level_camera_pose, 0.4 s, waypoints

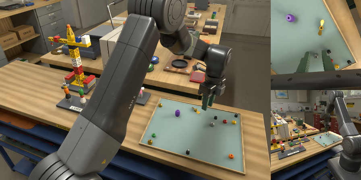R 287 531 631, 0 100 0, 77 0 64, 29. Base. Camera 624, -2 58 82, 100 3 0
R572633408500600500577500564029 B500500500

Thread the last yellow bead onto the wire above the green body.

R602640401500600500580500560029
